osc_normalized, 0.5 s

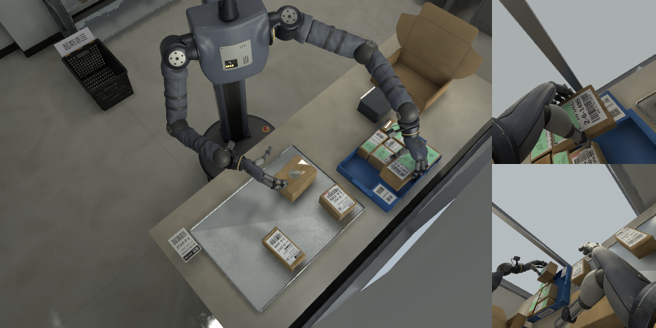R 549 29 211, -3 99 -12, 100 3 2, 96, tips 15 -31 112, 21 124 112, 4 125 113, -12 125 109, -30 121 88. L 687 486 168, 8 -16 -98, -94 -35 -2, 91, tips 15 9 124, 21 -97 125, 4 -97 125, -13 -97 122, -28 -94 107. Base. Camera 1145 -237 1426, -46 11 -88, 30 95 -4

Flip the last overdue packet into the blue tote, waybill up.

[-0.005, 0.114, -0.135, -0.522, -0.127, 0.143, -1.00, 0.000, 0.000, 0.000, 0.000, 0.000, 0.000, 0.000, 0.000, 0.000, 0.000, 0.000, 0.000, 0.000, 0.000, 0.000, 0.020, 0.085, -0.023, 0.026, 0.039, 0.085, -0.58, -0.005, -0.006, 0.006, 0.000, 0.000, 0.000, 0.000, 0.000, 0.000, 0.000, 0.000, 0.000, 0.001, 0.008, -0.002, 0.000, 0.000, 0.000]
